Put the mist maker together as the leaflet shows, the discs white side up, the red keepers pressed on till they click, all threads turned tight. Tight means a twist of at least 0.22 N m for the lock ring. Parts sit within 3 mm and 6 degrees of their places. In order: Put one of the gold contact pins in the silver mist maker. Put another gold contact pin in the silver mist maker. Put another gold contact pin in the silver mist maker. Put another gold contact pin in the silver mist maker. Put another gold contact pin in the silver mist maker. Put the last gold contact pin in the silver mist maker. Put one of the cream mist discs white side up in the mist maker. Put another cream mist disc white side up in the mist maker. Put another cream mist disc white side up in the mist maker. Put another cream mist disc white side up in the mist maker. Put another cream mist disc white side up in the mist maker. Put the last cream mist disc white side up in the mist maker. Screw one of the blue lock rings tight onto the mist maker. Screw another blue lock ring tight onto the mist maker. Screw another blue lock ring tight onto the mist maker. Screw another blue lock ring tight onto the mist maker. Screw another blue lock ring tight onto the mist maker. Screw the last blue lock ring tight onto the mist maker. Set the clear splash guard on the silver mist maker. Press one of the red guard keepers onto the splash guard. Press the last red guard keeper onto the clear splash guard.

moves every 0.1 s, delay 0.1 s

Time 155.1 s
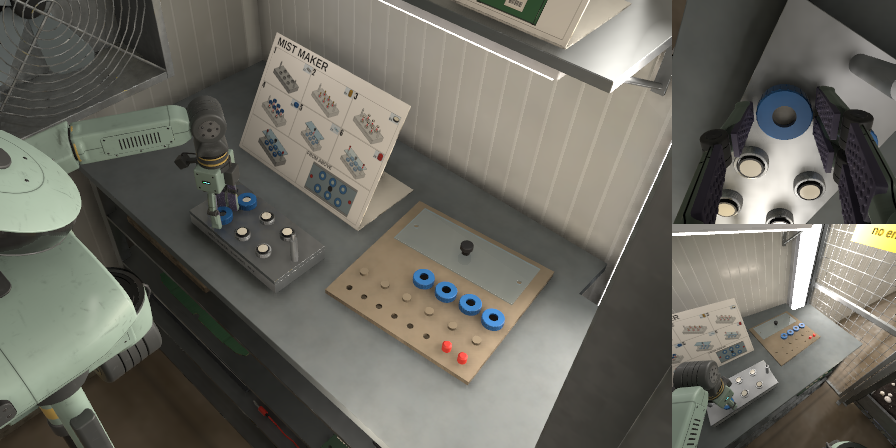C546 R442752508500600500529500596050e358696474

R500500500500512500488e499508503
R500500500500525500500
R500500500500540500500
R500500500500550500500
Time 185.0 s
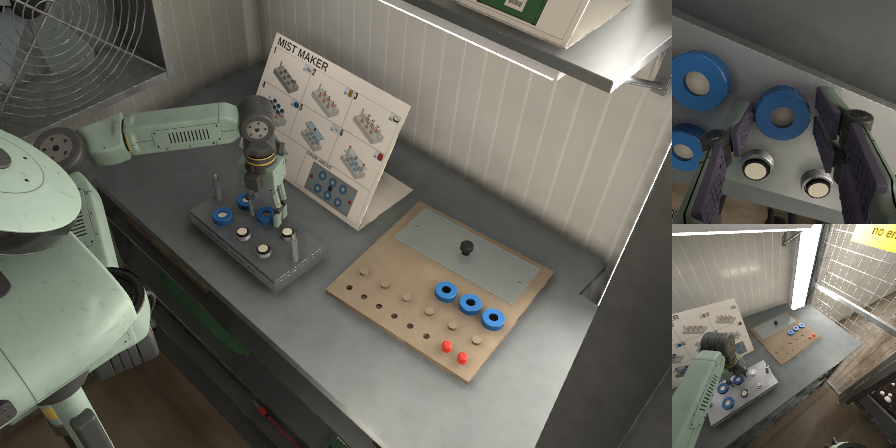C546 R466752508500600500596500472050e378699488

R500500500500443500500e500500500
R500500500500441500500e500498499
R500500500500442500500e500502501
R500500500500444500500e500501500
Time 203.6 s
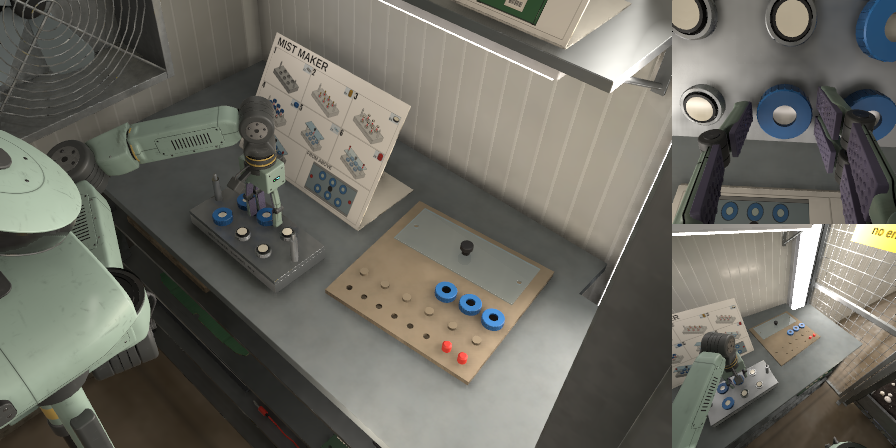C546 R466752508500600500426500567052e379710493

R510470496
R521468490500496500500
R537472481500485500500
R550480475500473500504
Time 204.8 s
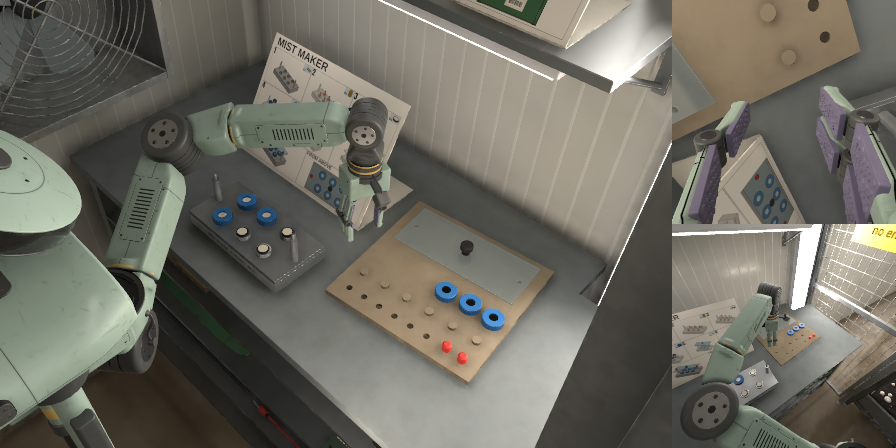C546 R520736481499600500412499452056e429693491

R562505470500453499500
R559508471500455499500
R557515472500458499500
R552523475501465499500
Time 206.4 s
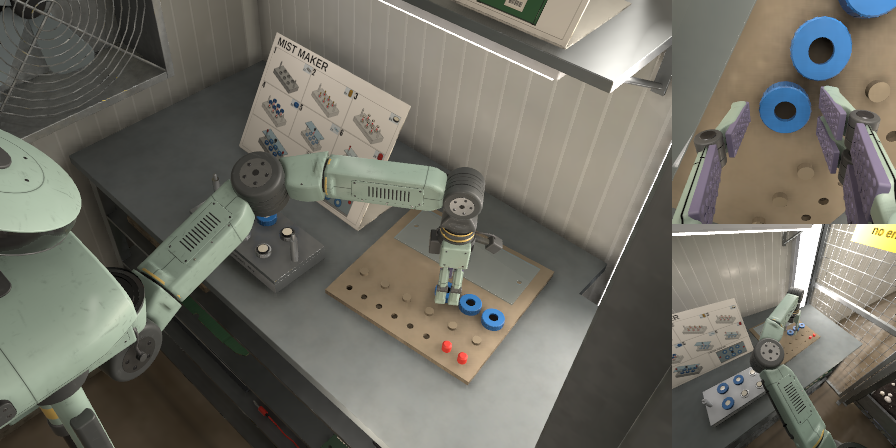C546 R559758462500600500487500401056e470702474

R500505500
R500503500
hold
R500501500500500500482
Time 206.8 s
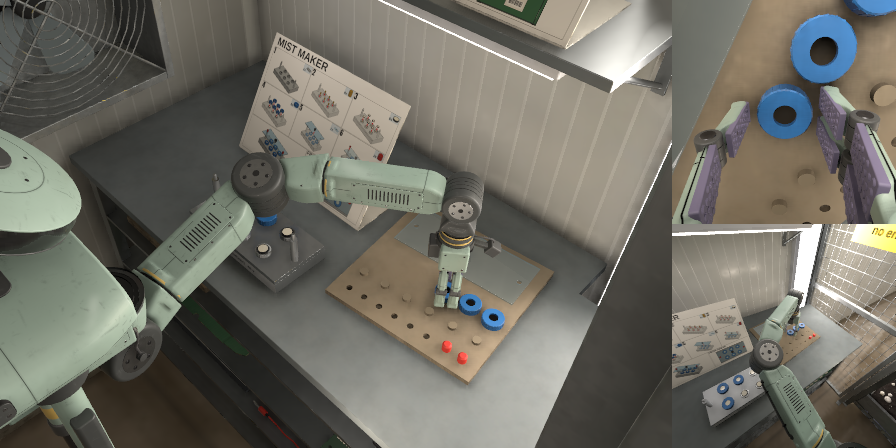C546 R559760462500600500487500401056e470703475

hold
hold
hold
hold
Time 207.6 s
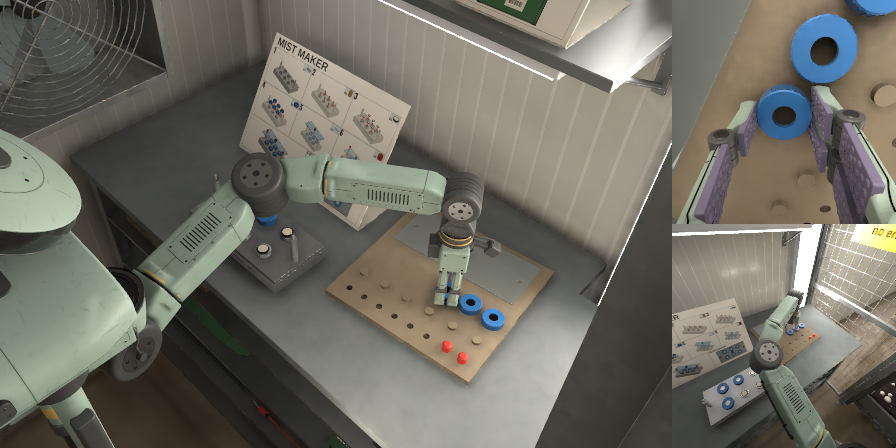C546 R559760462500600500487500401042e470703475

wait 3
R500492500
R499481500
R495467501
R489460503500498500500
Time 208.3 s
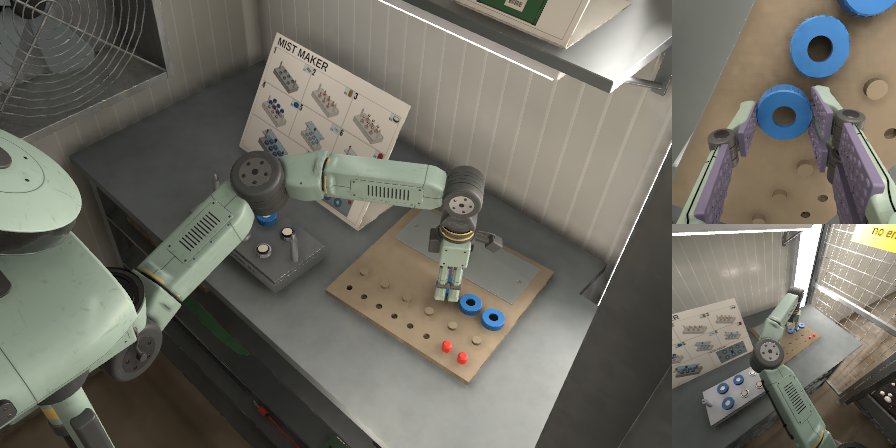C546 R559755462500600500486500401042e470702474

R478457508500490500500
R467461511500480500500e471482513
R454467516500466500500e460489523
R445472519500454501500e451491526
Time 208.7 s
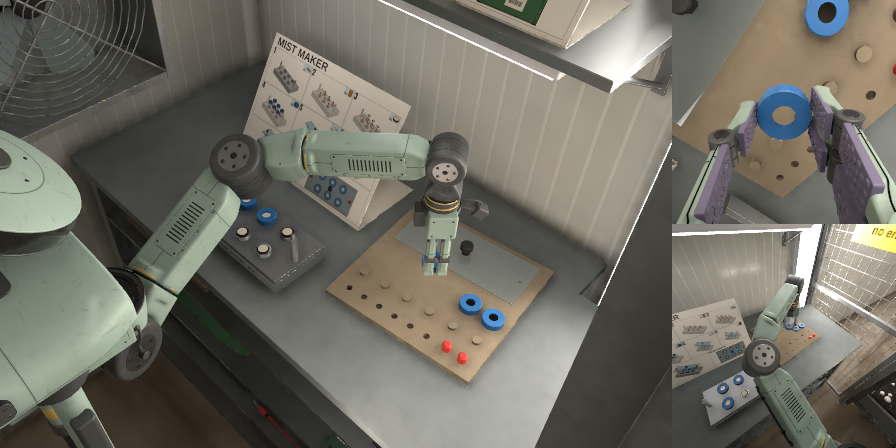C546 R549738465501600500506500400042e462694476

R439479521499448501500e446496528
R436485521499446501500e441495524
R436492522499446501500e440500521
R436494522499446501500e438498515
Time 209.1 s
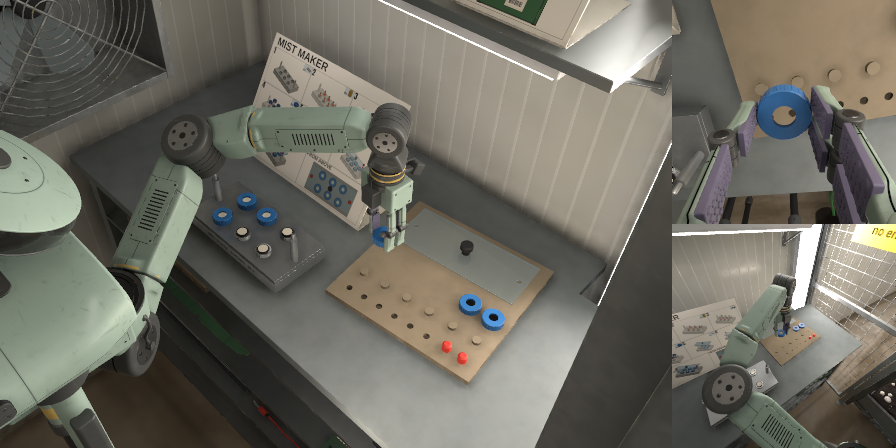C546 R524731473501600501571500429042e439691487

R435497522499446501500e435497509
R435499522499446501500e436501506
R433500522499445501500e433500500
R434501522499446501500e433498494
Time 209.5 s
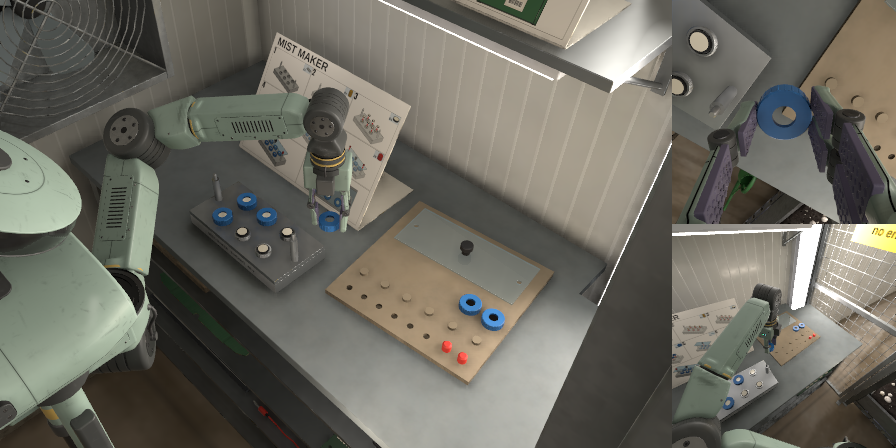C546 R497729482501600501600499497042e413690491

R435503522499446501500e435505492
R435507522499446501500e436507487
R437515522499450501500e437505480
R442523519500458501500e442505477
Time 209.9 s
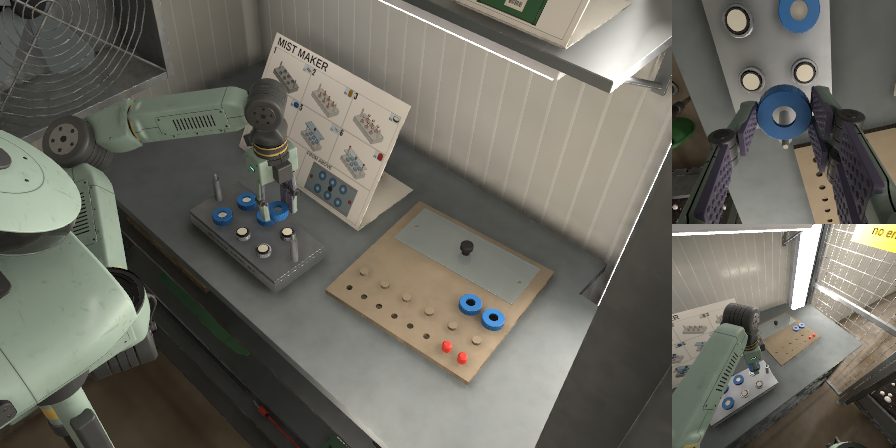C546 R471731490501600500575499566042e386692488

R455532515500473501500
R470537510500487500500
R485533506500496500500
R495524502500499500500
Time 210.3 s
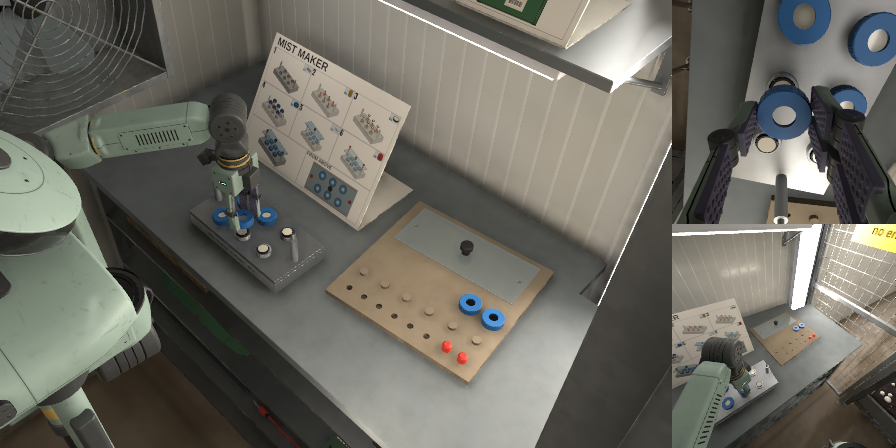C546 R454744496501600500549500587042e367696481

R500512500
R500504500
hold
R500500500
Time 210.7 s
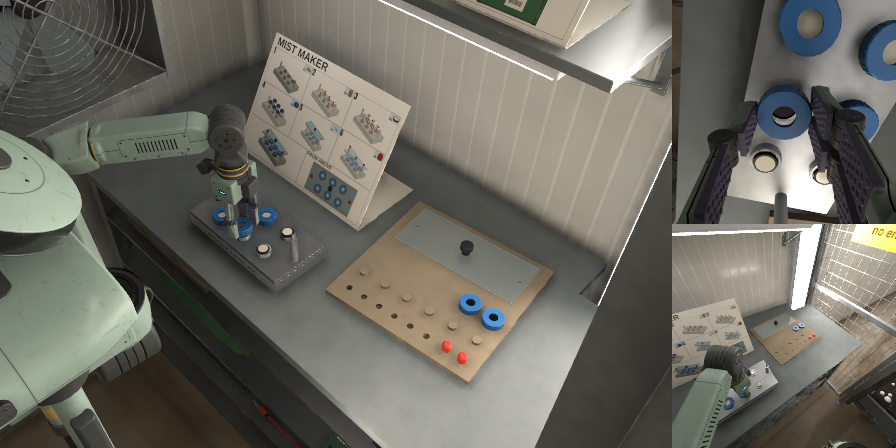C546 R454749496500600500549499587042e365699481

hold
R500501500
R500503500
R500505500
R500506500
R500506499
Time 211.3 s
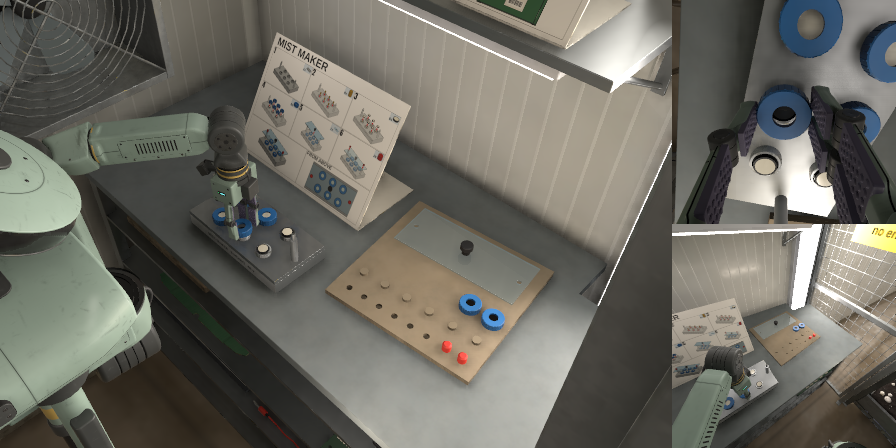C546 R454750496500600500549499587042e365699481

R500505499
hold
hold
R500500500500507500500
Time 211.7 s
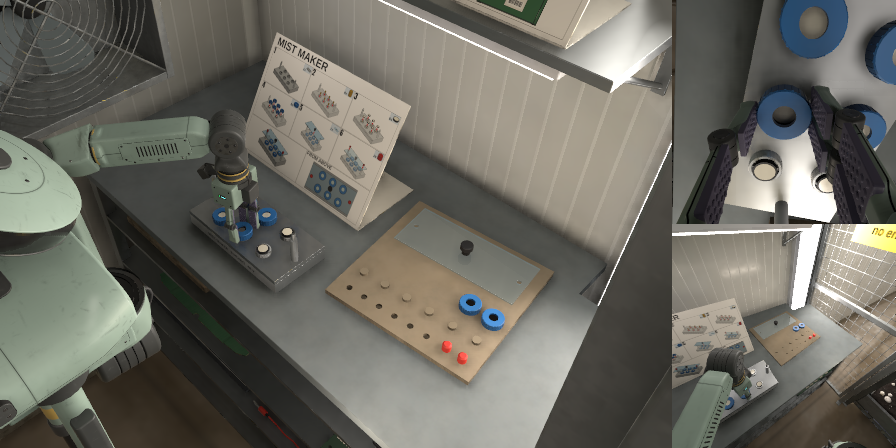C546 R454752496500600500549499587042e365700481

R500500500500518500500
R500500500500534500500
R500500500500548500500e503523511
R500500500500555500500
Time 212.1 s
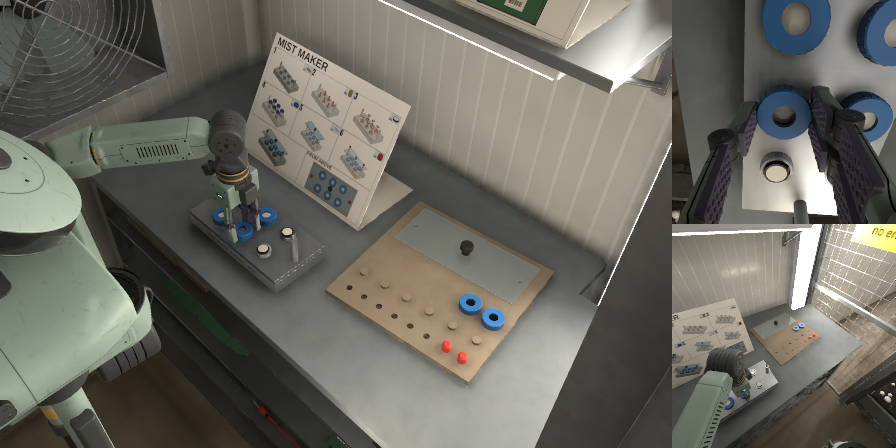C546 R454752496500600500569500572042e365703483

R500500500500557500500e502508504
R500500500500557500500e501500500
R500500500501558500500e500496498
R500500500500557500500e501502501
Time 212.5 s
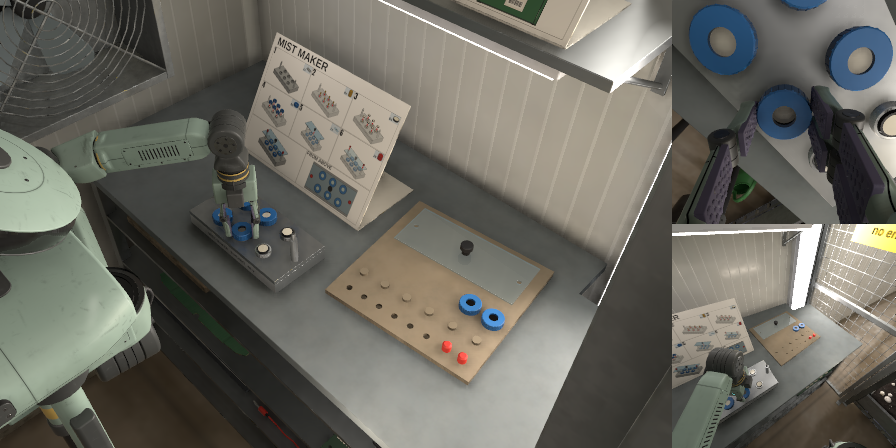C546 R454752496500600500600500502042e365708485

R500500500500557500500e501498500
R501500500500557500500e501501501
R501500500501557500500e501499500
R501500500501557500500e501502501
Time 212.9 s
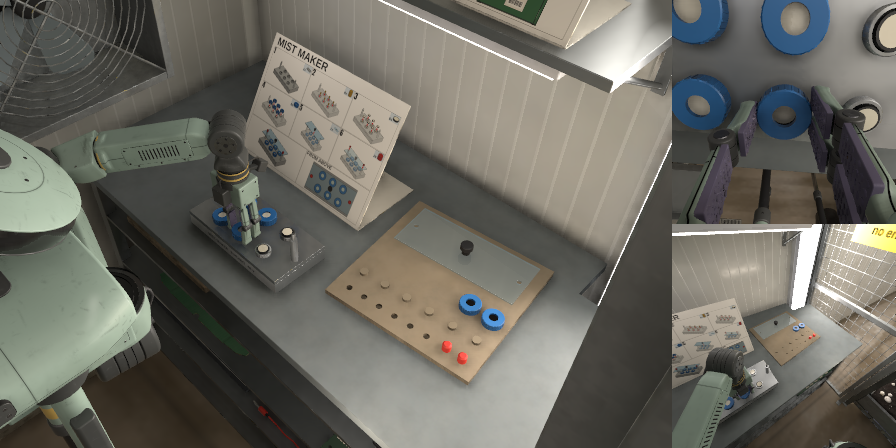C546 R454752496500600500570500429042e365708485

R501500500500557500500e500499500
R501500500501558500500e501499500
R501500500501558500500e500497499
R501500500500558500500e501501501
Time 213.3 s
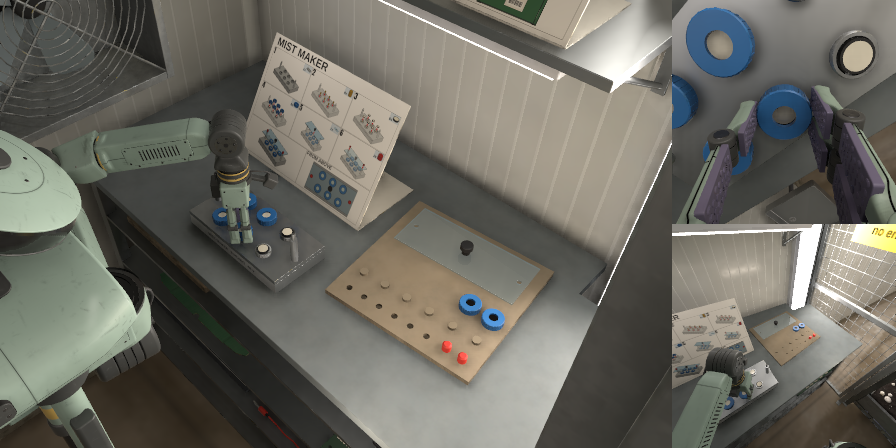C546 R454752496500600500497500400042e365708485

R501500500500558500500e500497499
R500500500501558500500e500501500
R500500500501557500500e500498499
R500500500500558500500e500502501
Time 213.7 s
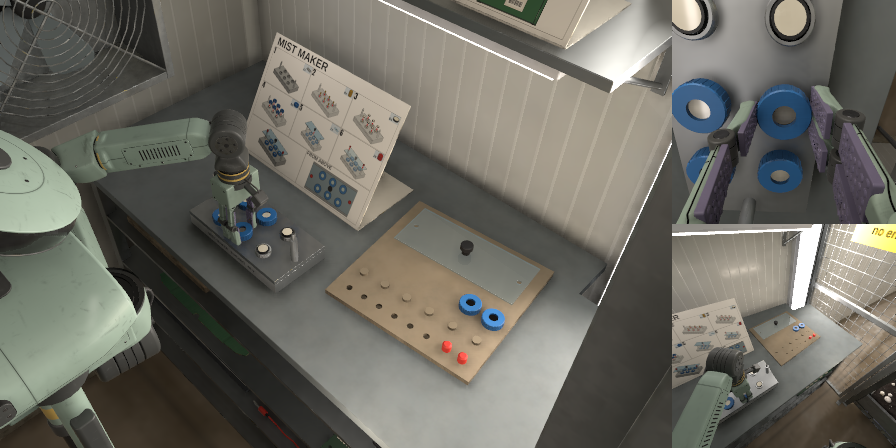C546 R454752496500600500426500433042e366708485

R500500499500556500500e499498499
R500500500500556500500e500503501
R500499500500557500500e500498499
R500499500500559500500e501502501
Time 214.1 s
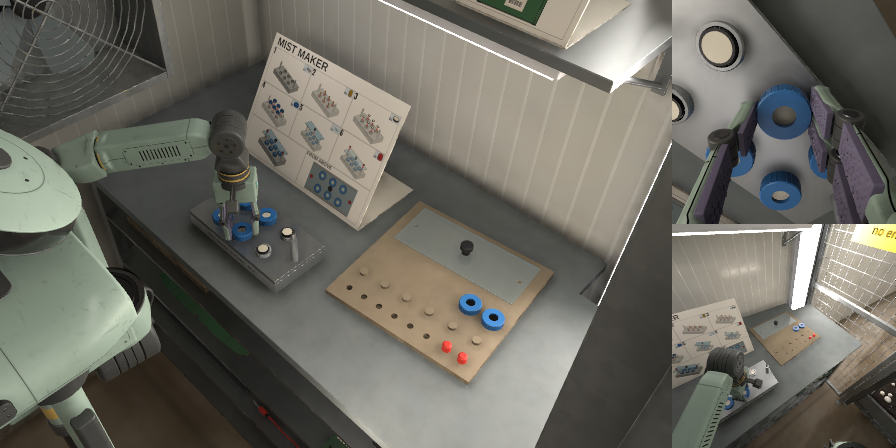C546 R454752496500600500400500507042e366708485

R500499500500557500500e499498499
R500499500500547500500
R500499500500534500510e501504502
R500500500500512500507
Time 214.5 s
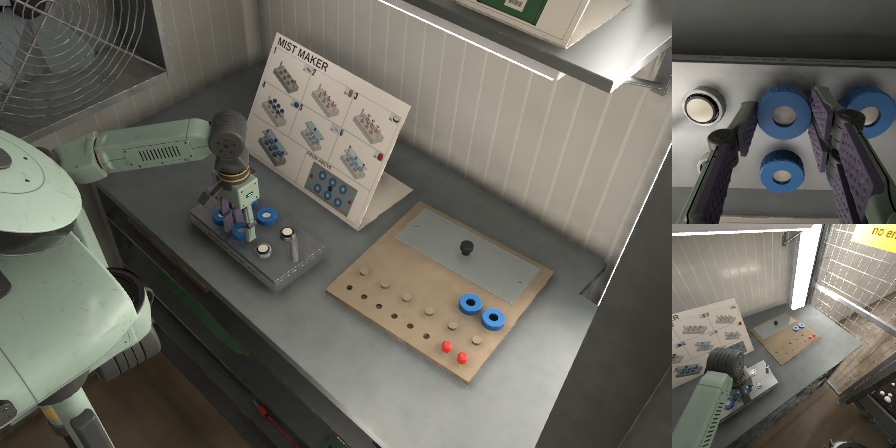C546 R454752496500600500433500574042e366709485

R500500500500490500500
R500501500500467500500
R500501500500451500500
R499500500500444500500e497475488
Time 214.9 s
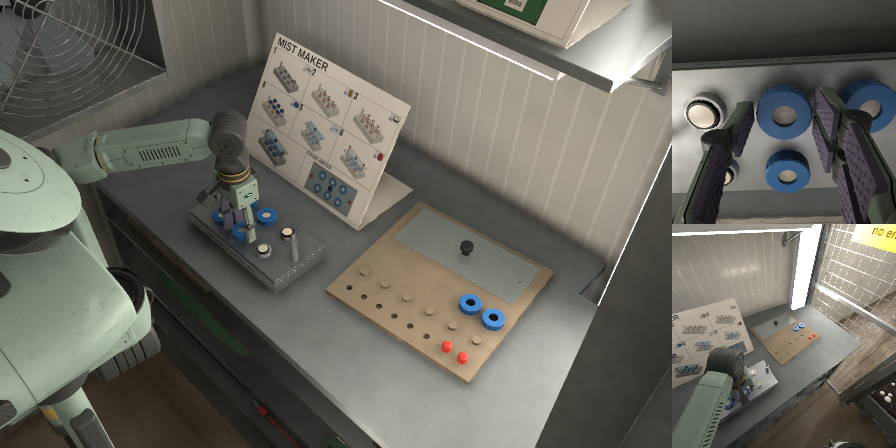C546 R454752496500600500428500569050e366707485

R500500500500443500500
R500500500500443499500e499491495
R500500500500442499500e499497498
R500500500500443499500e499501500
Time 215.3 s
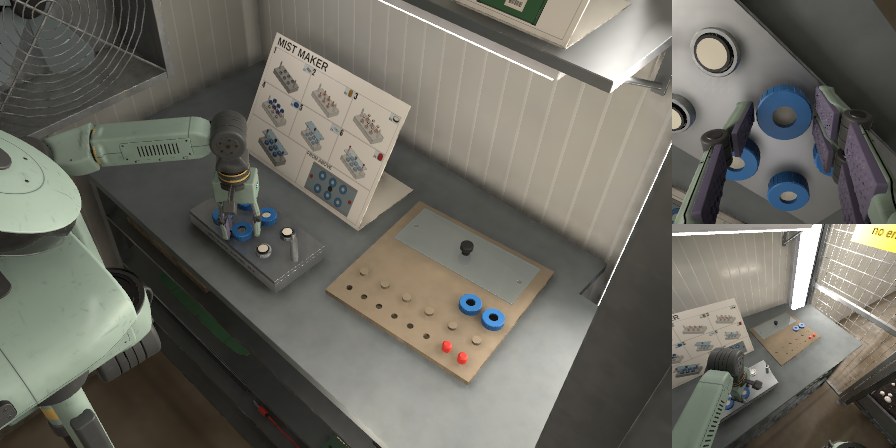C546 R454752496500600500400500495050e365699481

R500500500500442500500e501502501
R500500500500442500500e501501501
R500500500500442500500e500500500
R500500500500443500500e500497499
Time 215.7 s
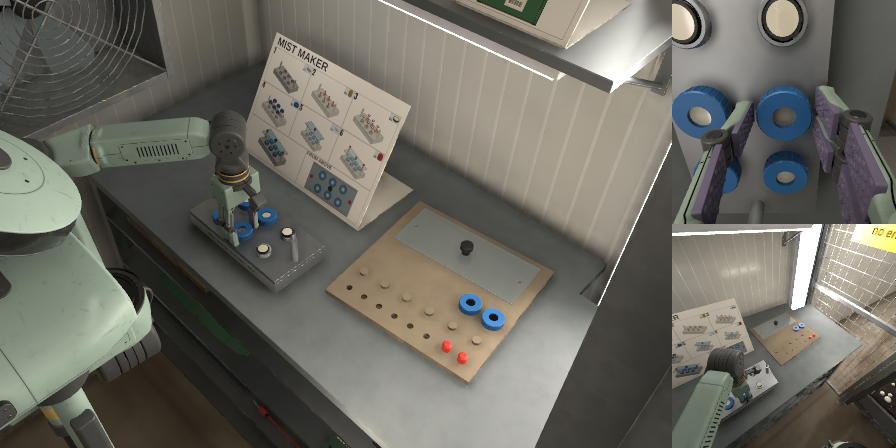C546 R454752496500600500435500424050e365700481

R500500500500442500500e500502501
R500500500500443500500e499496498
R500500500500442499500e499501500
R500500500500442499500e499500499
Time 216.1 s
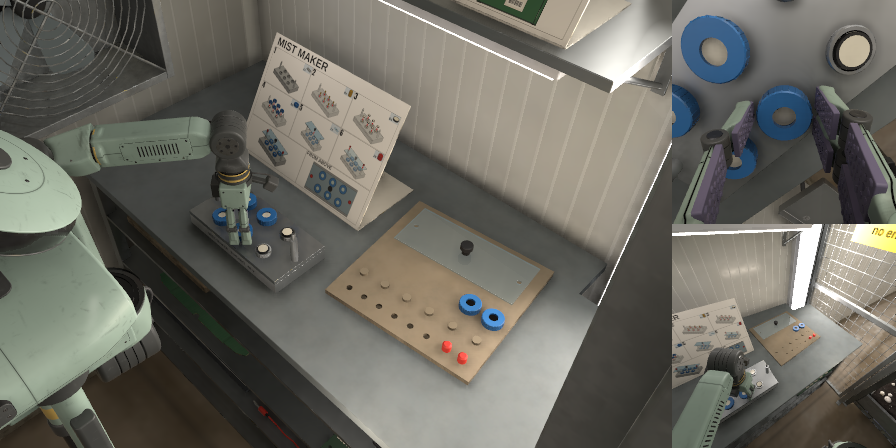C546 R454752496500600500509500400050e365699481

R500500500500442500500e500502501
R500500500500442500500e501503502
R500499500500441500500e500501501
R500500500500441500500e500500500
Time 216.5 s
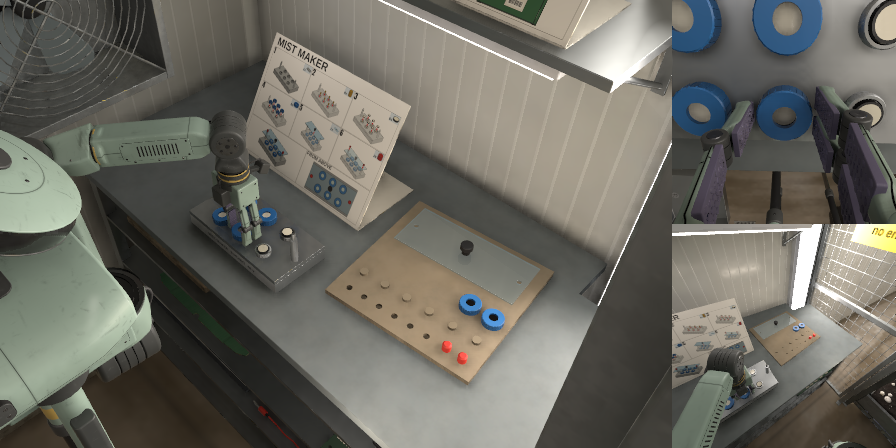C546 R454752496500600500579500438050e365699481

R500500500500442500500e500496498
R500500500500443500500e500502501
R500500500500442500500e499498499
R500500500500442499500e500501500
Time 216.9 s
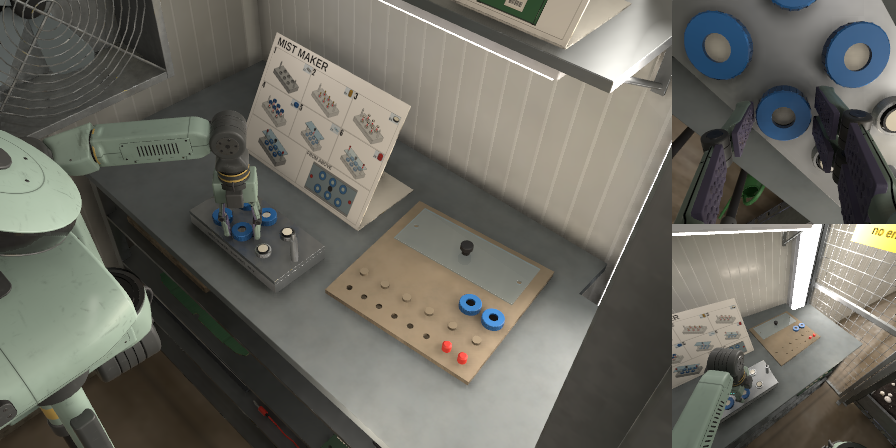C546 R454752496500600500599500515050e365699481

R500500500500445500500e499495497
R500500500500454500500e500496498
R500500500500465500500e500503502
R500500500500481500500
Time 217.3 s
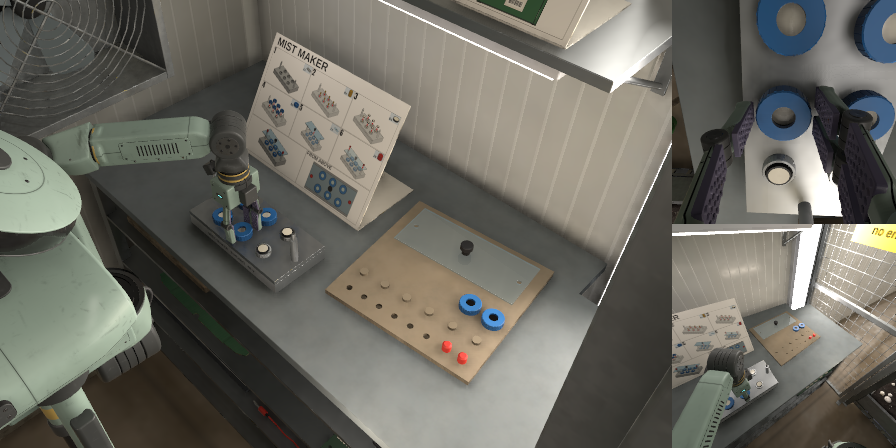C546 R454752496500600500561500579050e365698480

hold
R500500500500499500500
hold
R500500500500502500488
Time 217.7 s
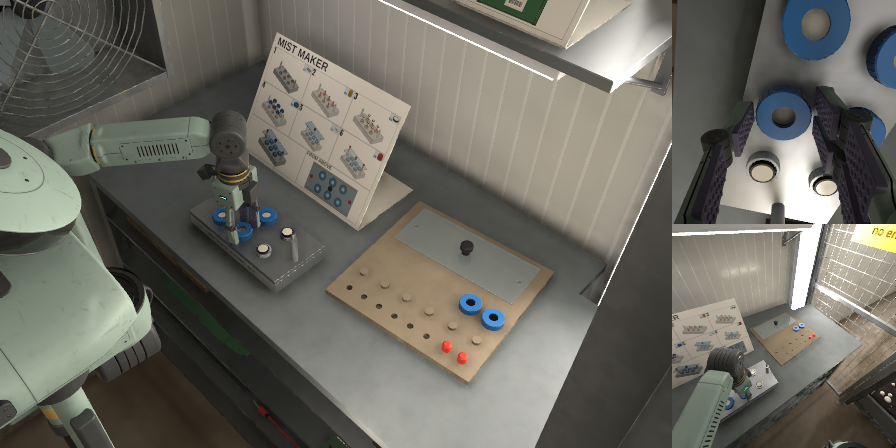C546 R454752496500600500547500588050e365699481

R500500500500512500500
R500500500500524500500e500514506
R500500500500539500500
R500500500500550500500
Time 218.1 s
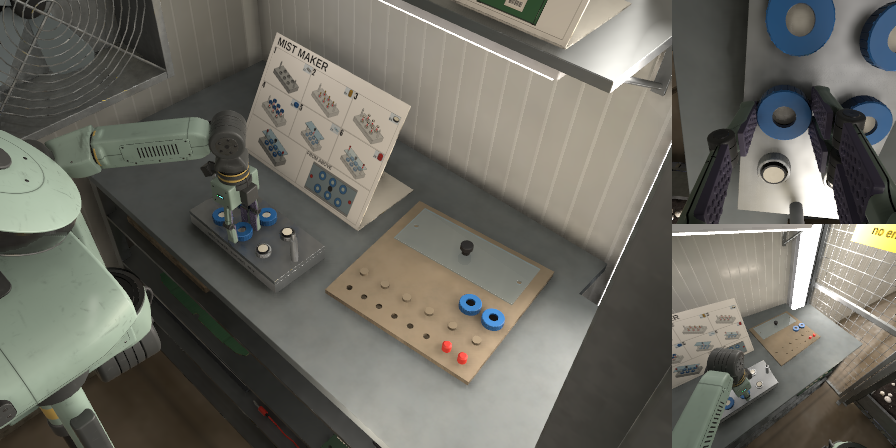C546 R454752496500600500565500576043e365701482

R500500500500555500494e501514506
R500500500500557500500e501509504
R500500500500557500500e500500500
R500500500500556500500e501500500
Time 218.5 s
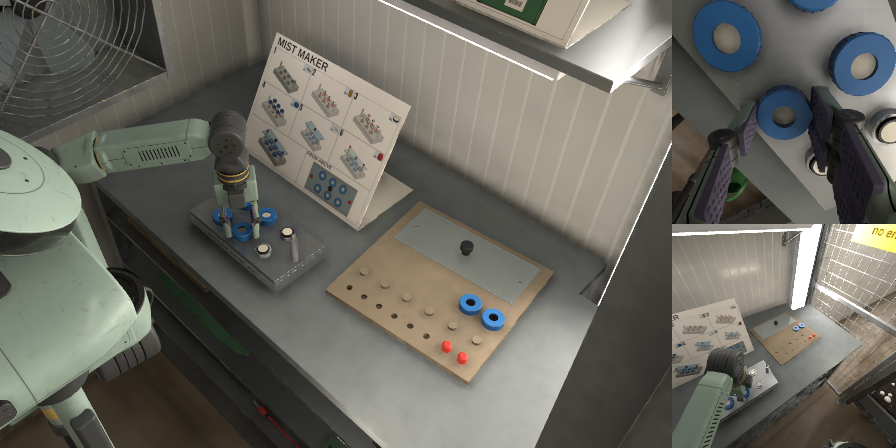C546 R454752496500600500600500508042e365708485

R500500500500557500500e500498499
R500500500500558500500e502501501
R500500500500558500500e500497499
R500500500500557500500e502501501
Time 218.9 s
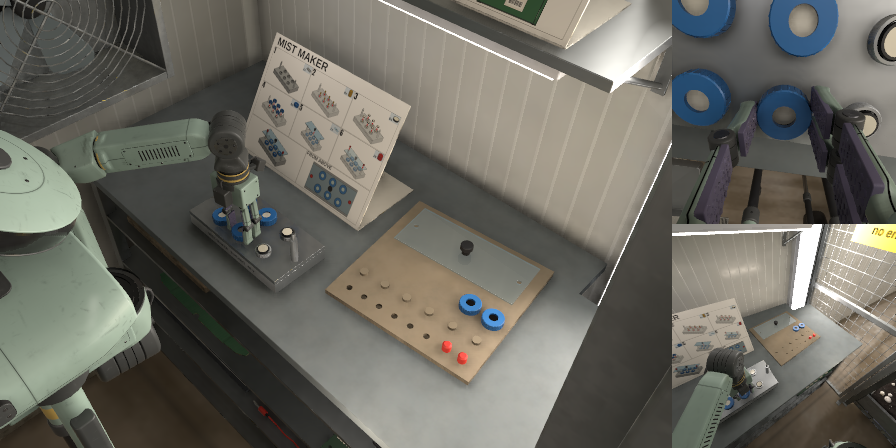C546 R454752496500600500575500434042e365708485

R500500500500556500500e501499500
R500500500500558500500e501501501
R500500500501558500500e501505502
R500500500501557500500e501502501
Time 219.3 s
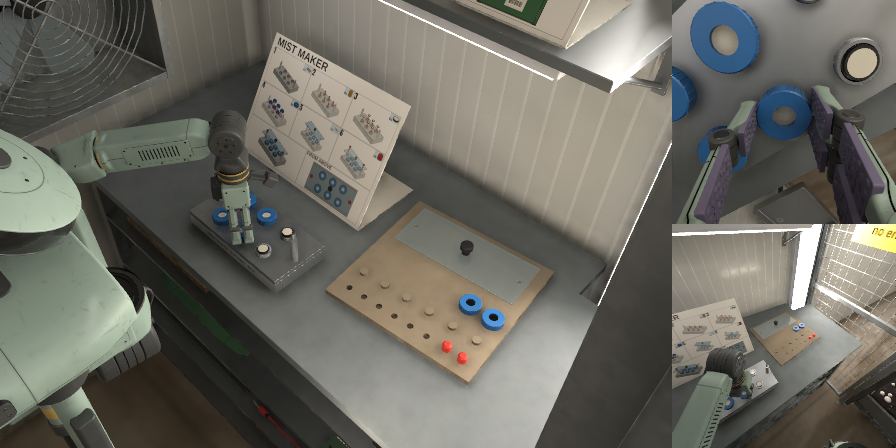C546 R454752496500600500505500400042e365708485

R500500500501557500500e500501500
R500500500501556500500e500498499
R500500500501557500500e501500500
R500499500501556500500e500497499
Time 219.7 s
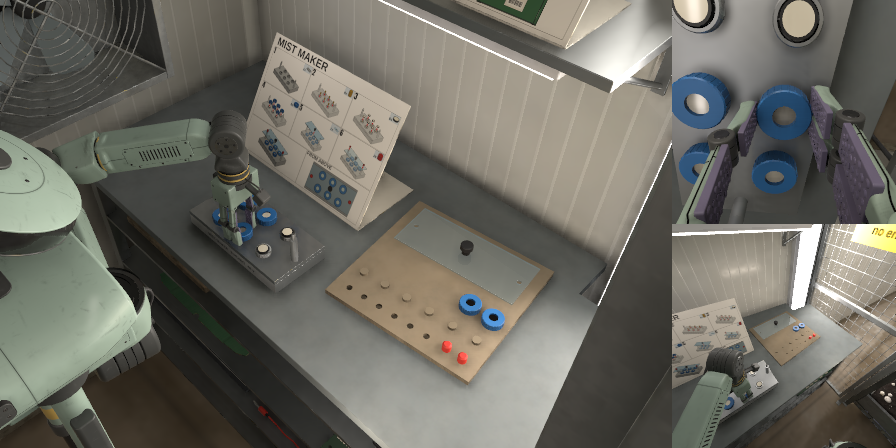C546 R454752496500600500431500427042e366709485

R500499500501556500500e500501500
R500499500500557500500e499498499
R500499500500556500500e500500500
R500499500500557500500e499498499
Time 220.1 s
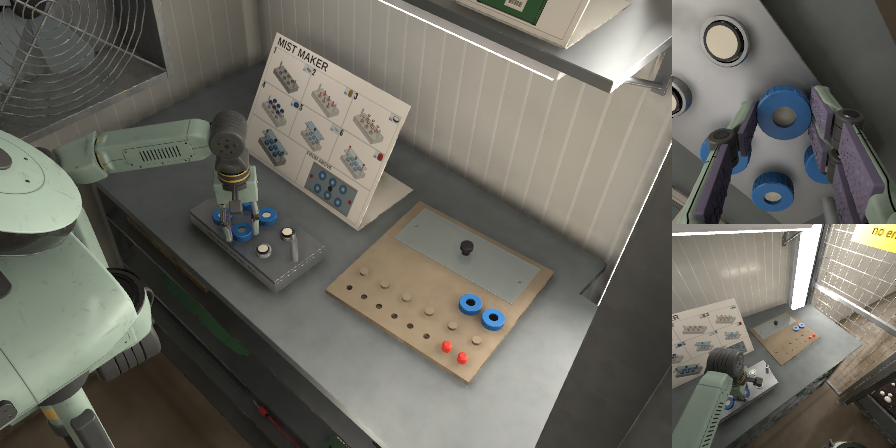C546 R454752496500600500400500498042e366709485

R500499500500558500500e500502501
R500499500500554500500e499497499
R500499500500546500500
R500499500500533500510
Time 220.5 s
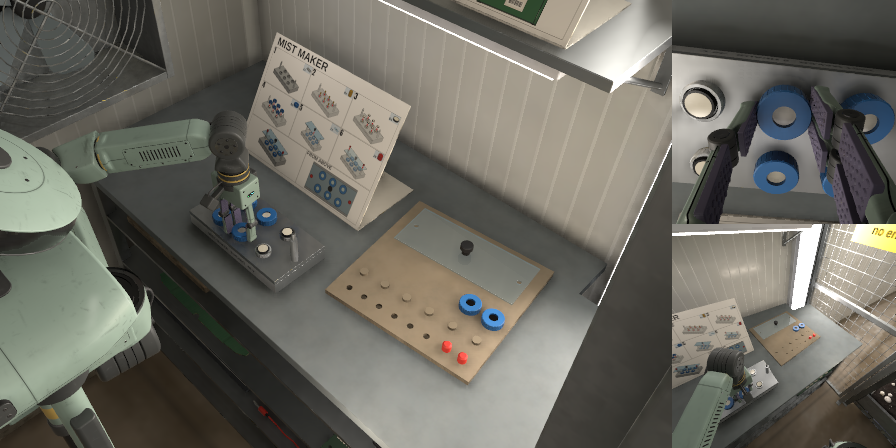C546 R454752496500600500428500569042e366708485

R500500500500512500508e500503501
R500500500500490500500
R500501500500467500500
R500500500500452500500
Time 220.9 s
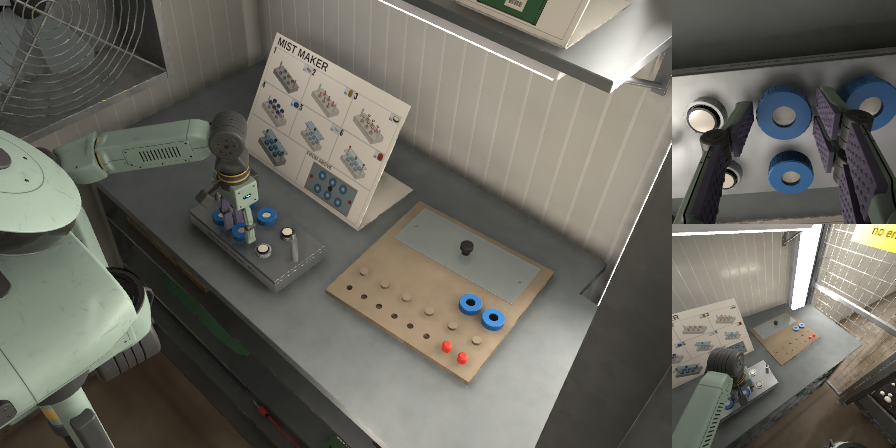C546 R454752496500600500433500575051e366709485

R500500500500444500500e497474488
R500500500500443500500e498477489
R500500500500441499500e498490494
R500500500500443499500e499496497
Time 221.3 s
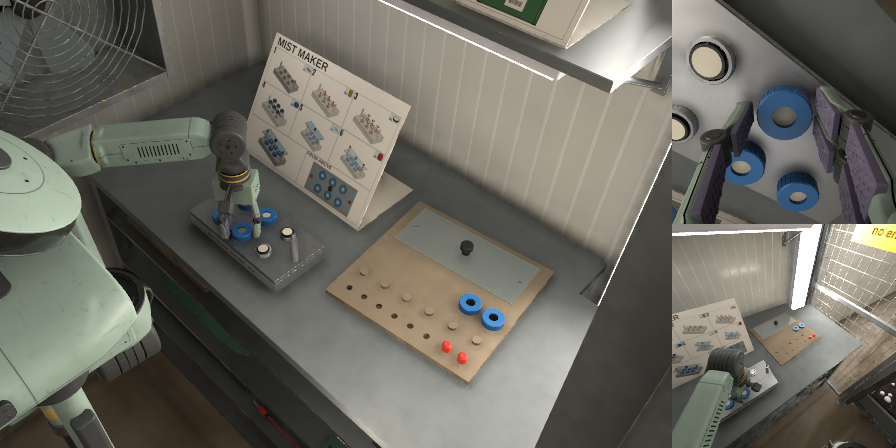C546 R454752496500600500400500506050e365700481

R500500500500443500500e499500500
R500500500500442500500e500503502
R500500500500443500500e501501501
R500500500500442500500e500500500
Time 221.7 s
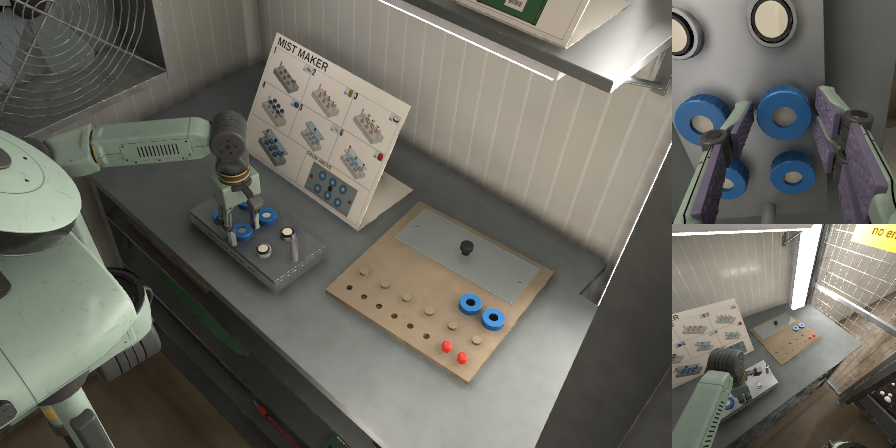C546 R454752496500600500427500432050e365699481

R500500500500442500500e499497498
R500500500500443499500e499504501
R500500500500442500500e499501500
R500500500500443500500e500502501
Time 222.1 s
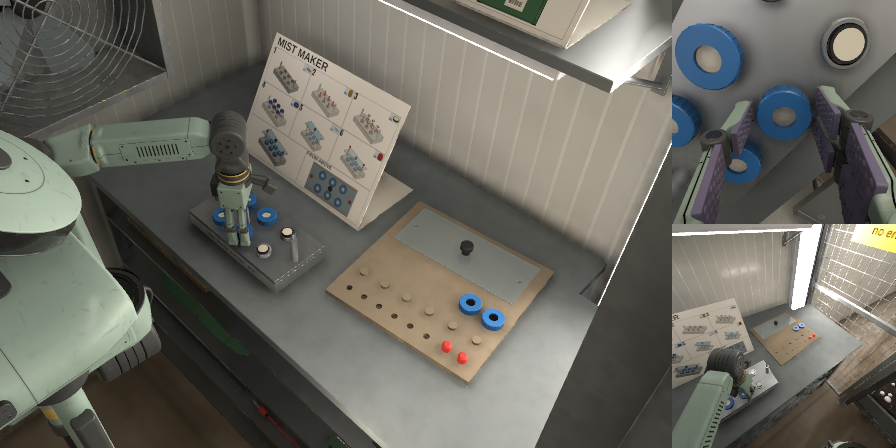C546 R454752496500600500500500400050e365699481

R500500500500442500500e500497499
R500500500500443500500e499500500
R500500500500443500500e500502501
R500500500500443500500e500500500
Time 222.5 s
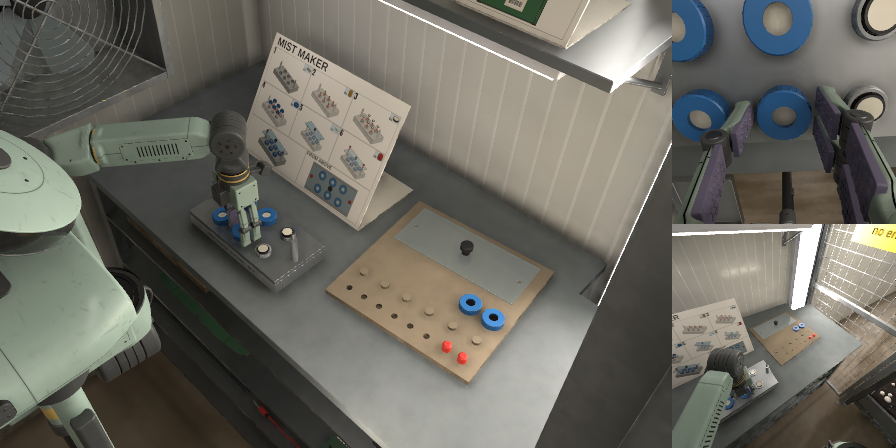C546 R454752496500600500573500432050e365699481

R500500500500443500500e500499500
R500500500500443500500e499498499
R500500500500442500500e500503501
R500500500500443500500e499497498
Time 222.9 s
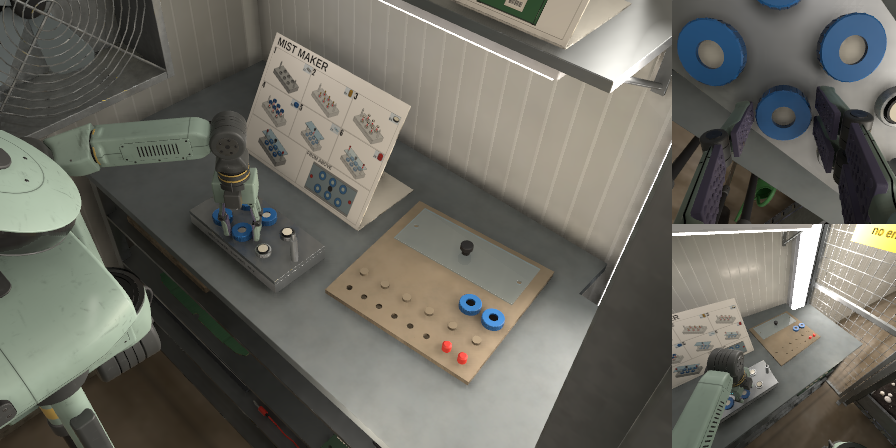C546 R454752496500600500600500506050e365699481

R500500500500443500500e500500500
R500500500500444500500e500495498
R500500500500454500500e500496498
R500500500500466500500e500502501
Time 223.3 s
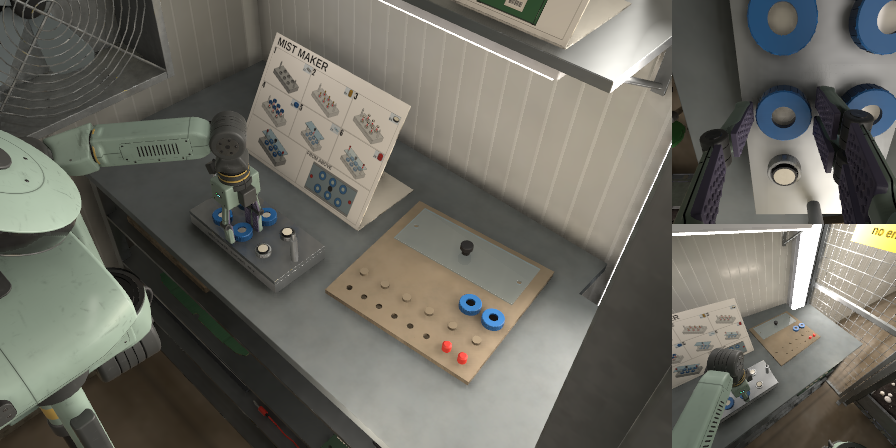C546 R454752496500600500566500575050e365699481

R500500500500480500500e500508504
hold
hold
hold
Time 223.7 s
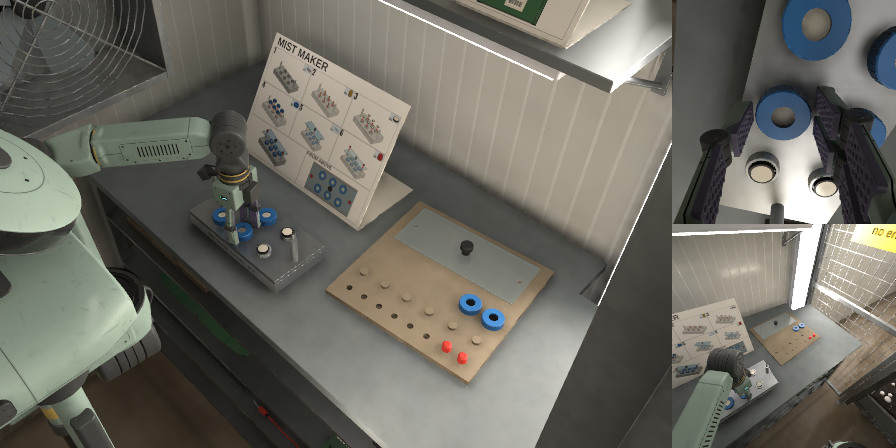C546 R454752496500600500546500589050e365700481

R500500500500512500488
R500500500500525500500
R500500500500540500500
R500500500500549500500
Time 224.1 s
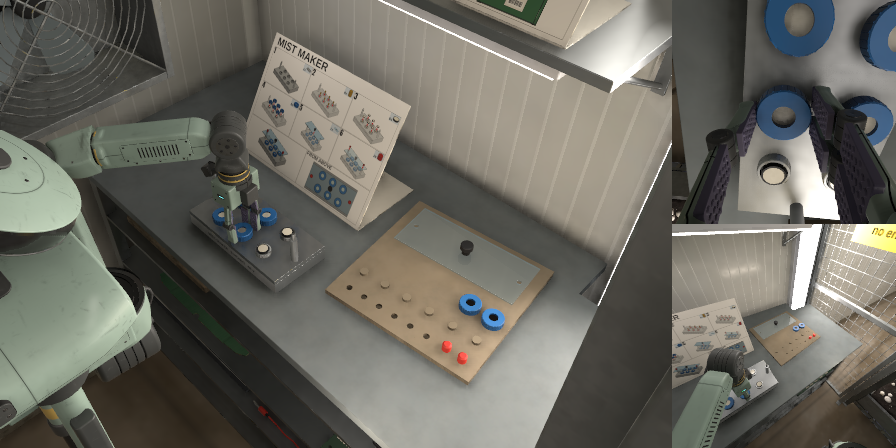C546 R454752496500600500565500576043e365702482

R500500500500555500500e501515506
R500500500500557500500e501509504
R500500500500558500494e501507503
R500500500500558500500e500502501
